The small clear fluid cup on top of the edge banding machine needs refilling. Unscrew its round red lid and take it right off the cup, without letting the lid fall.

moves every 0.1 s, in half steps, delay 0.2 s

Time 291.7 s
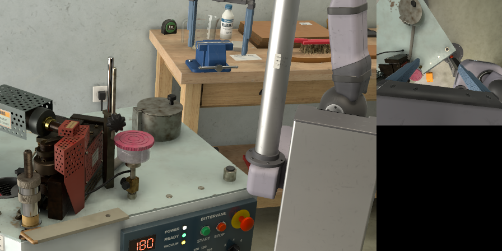C524 R525617634499600501596501472128e588557590

hold
R492504489500494500500
R481508473500486500500
R464514453500476500500
R452522439500466500500
R443530430500462500500
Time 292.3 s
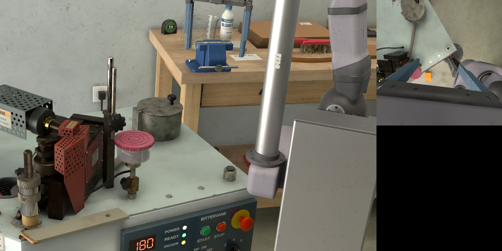C524 R521619629499600501598501482128e587557589

R440532428498462499500
R439536429497462501500
R438542434499460502500
R439550441499460502500
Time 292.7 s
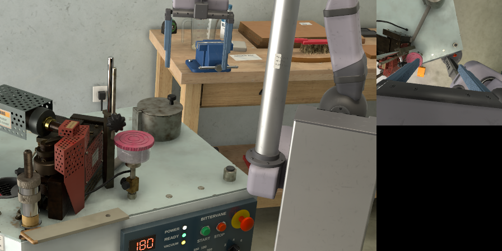C524 R508626613500600501599500511128e581558588

R438558447499462502500
R437568456498462499500
R439574466498462499500
R443580480499460502500
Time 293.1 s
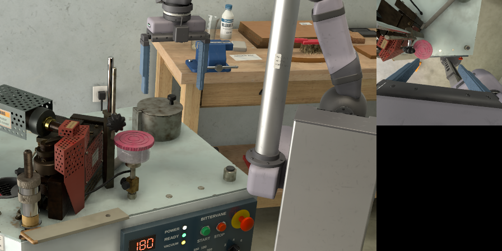C524 R495639601501600501592499540128e570562588

R448582491499460502500
R456582501499462502500
R462578506499462502500
R471564511499468502500
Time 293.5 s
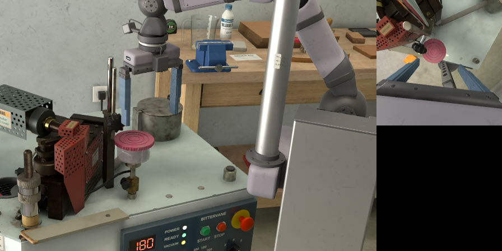C524 R483659598501600500573499568128e557569588

R480546512499476502500
R489528508499486502500
R494516503
R496508503502498501500
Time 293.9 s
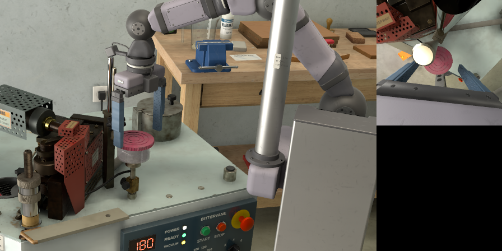C524 R479668600500600500562500579128e551573590

hold
R502500501500500500500
hold
R500500500
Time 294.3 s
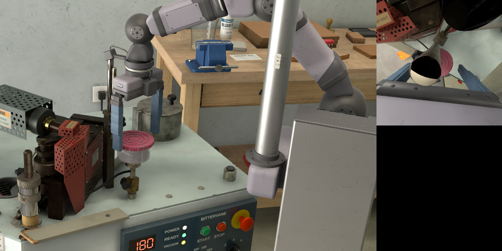C524 R478669601500600500561500579128e550574590

hold
R500500500500500500492
R499500497500502500500
R498498495500504500500
R498498492
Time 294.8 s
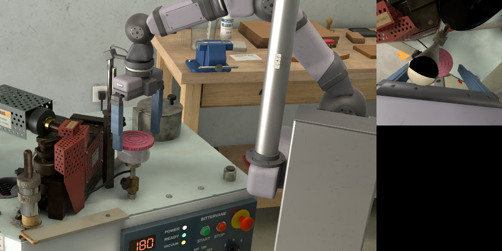C524 R478669601500600500561500579120e550574590

hold
hold
R502500501500500500491
R500500500
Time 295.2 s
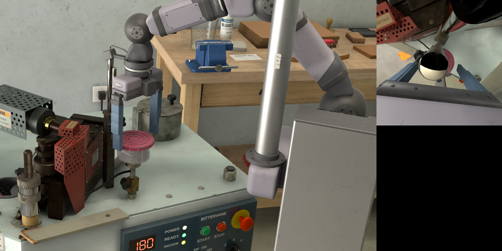C524 R478669599500600500562500578120e550574589

hold
hold
R500500500500500500472
hold
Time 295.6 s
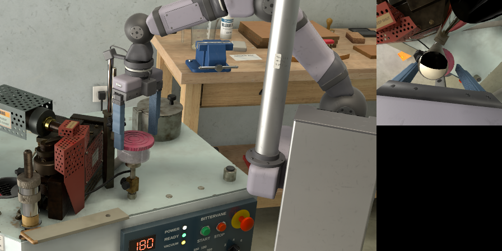C524 R478669599500600500562500578111e550574589

hold
hold
R502500501500490500500
R503500504500454500500
R503500504500416500500
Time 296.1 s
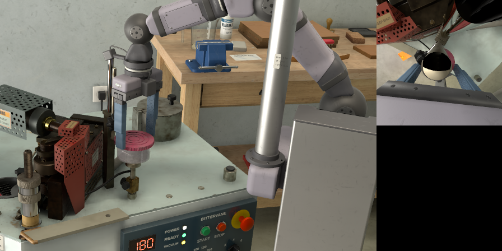C524 R478669599500600500562500579096e550574589

R502500505500398500500
R502500505500392500500
R500500504500392500500
R501500503498402499500
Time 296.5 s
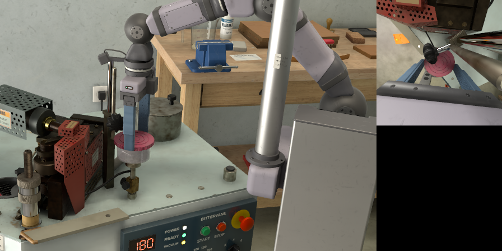C524 R478669600500600500505500600096e550574590

R500500500498438499500
R501500498498474499515
hold
hold
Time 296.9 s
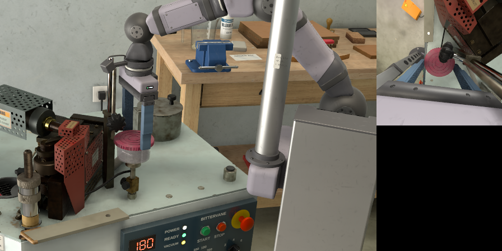C524 R478668601500600501449499586096e550574590

hold
R499500502500512500500
R500500500500550500500
R501500498500588500500
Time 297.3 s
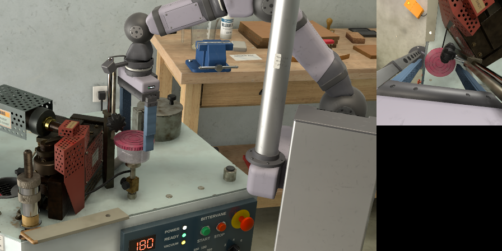C524 R478669600500600500449500586111e550574590

R502500497502604501500
R500500496502608501500
R498500495500608500500
R497500496500598500500
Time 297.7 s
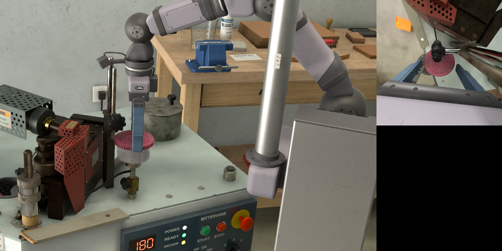C524 R478669600500600500521500598111e550573589

R498500499501558498500
hold
R500500500500502500500
R500500500499500502472
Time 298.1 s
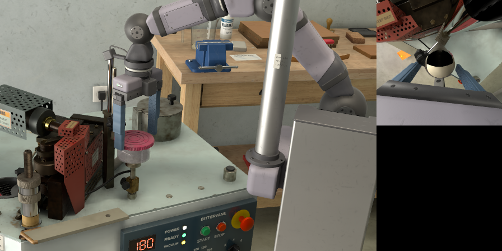C524 R478669599500600500562500578111e550574589

hold
hold
hold
R503500502500490500500
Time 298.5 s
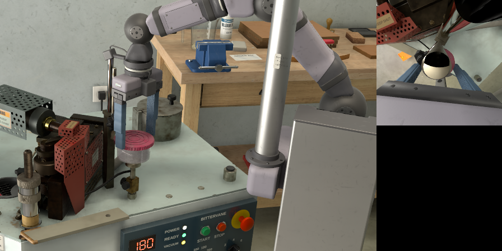C524 R478669599500600500563500578097e550574589

R503498504500454500500
R504498505500416500500
R504498505500398500500
R503498504498394499500
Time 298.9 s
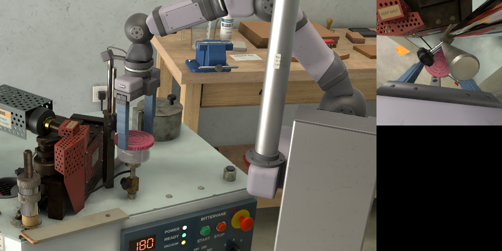C524 R478669600500600500534500594097e550574589

R503498504498392499500
R501498503498402499500
R502498501498440499500
R503500499498474499514
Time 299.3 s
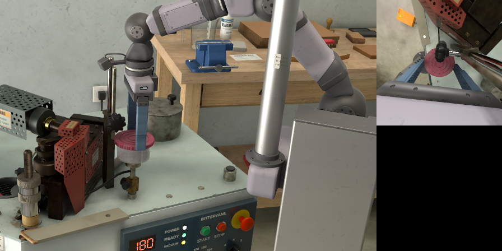C524 R478668601500600501453499588097e550574590

hold
hold
hold
R497500501500510500500
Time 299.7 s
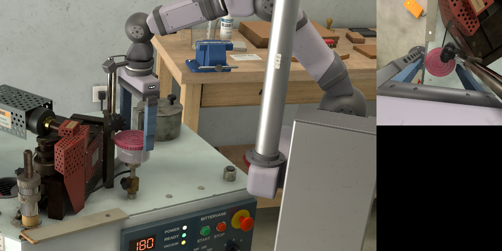C524 R478668600500600500448500585111e550574590

R498500499500550500500
R502500497500588500500
R502500497500604500500
R500500496501608498500
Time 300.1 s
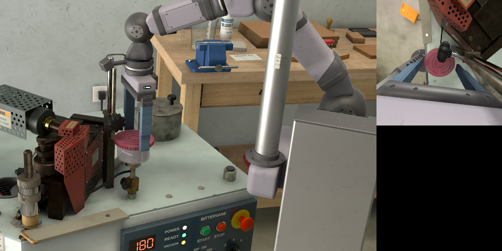C524 R478668600500600500481500598111e550574590

R497500496501608498500
R497500496500598500500
R499500497500558500500
hold
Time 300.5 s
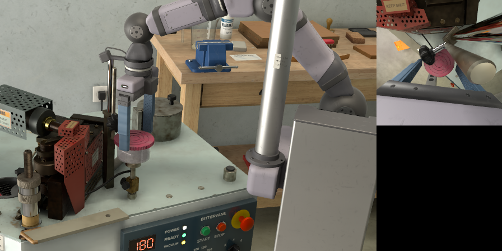C524 R478668599500600500556500583111e550574589

R500500500500502500500
R500500500500500500472
hold
hold
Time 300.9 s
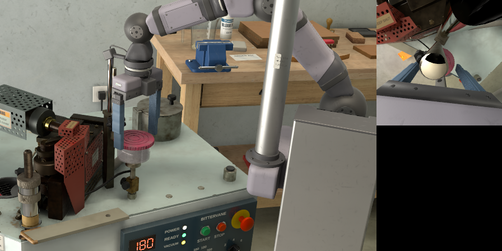C524 R478668599500600500563500578109e550574589

hold
R501500503500490500500
R503500504500454500500
R503498504500416500500
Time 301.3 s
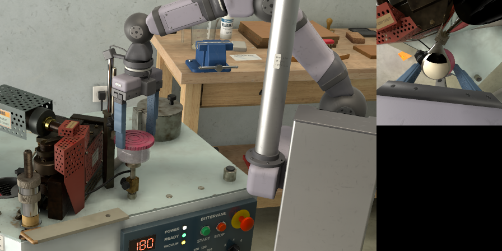C524 R478668599500600500560500580097e550574589

R502498505500398500500
R502498505500394500500
R500498504499394502500
R501498503499402502500
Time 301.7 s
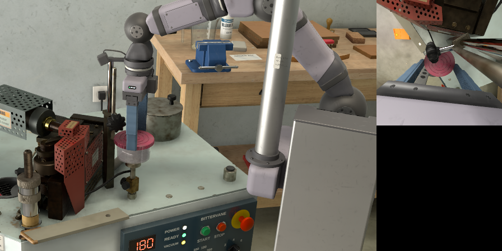C524 R478668600500600500484500599097e550574590

R500500500497438501500
R501500498498474499513
R501500498
hold
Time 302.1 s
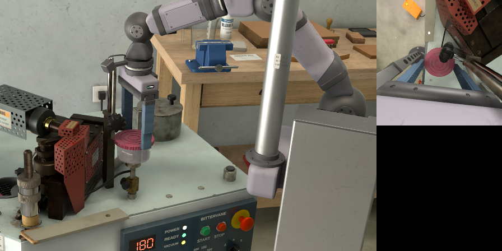C524 R478668601500600501448499585097e550574590

hold
hold
hold
R500500500499510502500
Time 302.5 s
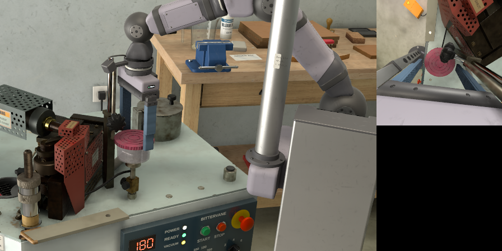C524 R478668600500600500448500585110e550574590

R500500500500550500500
R501498498500588500500
R500500496500606500500
R500500496501608498500
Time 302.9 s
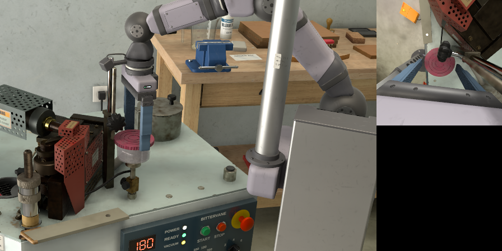C524 R478668600500600500480500598110e550574590

R500500496501608498500
R497500496502596501500
R498500499500558500500
R500500500500520500500
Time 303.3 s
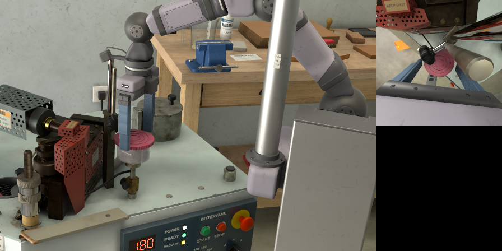C524 R478668599500600500555500583110e550574589

hold
R501500498500498500472
hold
R500500500
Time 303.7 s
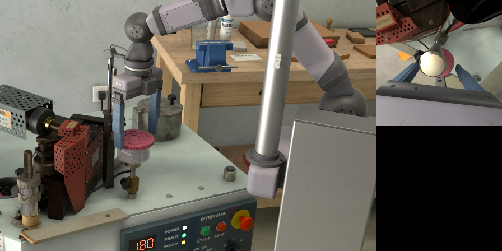C524 R478668599500600500562500578106e550574589

hold
R501500503500490500500
R503500504500454500500
R503500504500418500500
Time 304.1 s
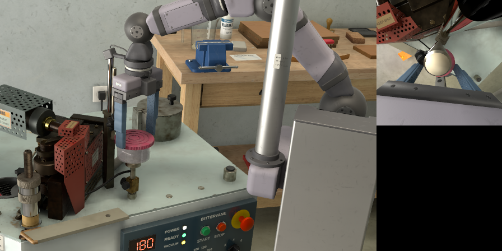C524 R478668599500600500560500580097e550574589

R502500505500400500500
R502500505500394500500
R500500504498392499500
R501498503498402499500
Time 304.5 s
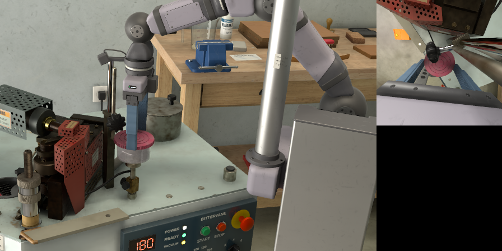C524 R478668600500600500494500600097e550574590

R500494500498440499500
R500490500498476499500
hold
hold
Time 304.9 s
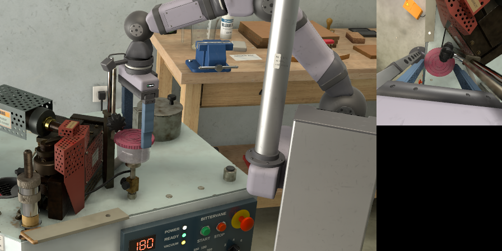C524 R478667601501600500448500586097e550574590

hold
R500494500
R503488502
R511488513
R521490528
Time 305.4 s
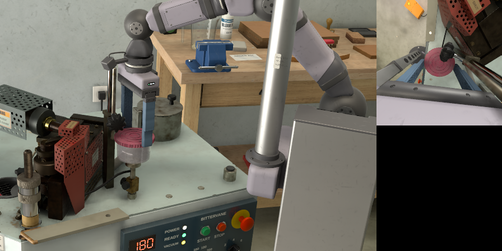C524 R478666601500600500448500586097e551573590

R535490544
R548492558
R557494570
R559504574
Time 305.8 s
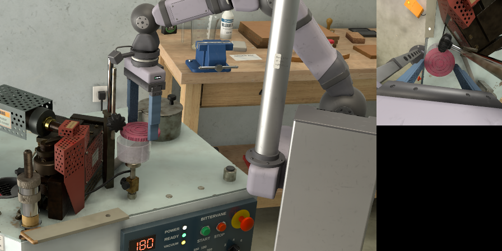C524 R484664608500600500448500586097e556570593

R556528568
R549554559
R534576542
R519592527
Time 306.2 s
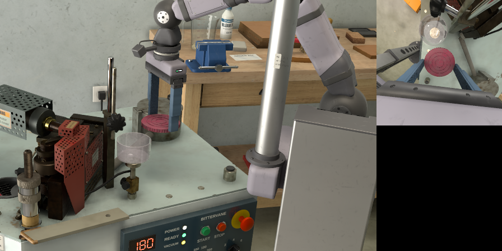C524 R496667623500600499448501586097e562567598

R508600514
R505600507
R503594504
R502584501
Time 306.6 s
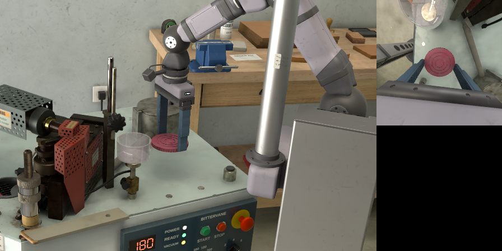C524 R500688629501600500448501586097e555573603

R500570500
R500554500
R500536500
R500522500
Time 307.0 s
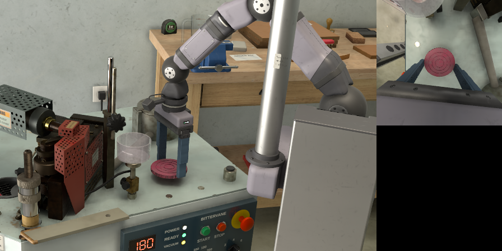C524 R501705629501600500448501586097e548580606

R500510500
hold
R500506500
hold
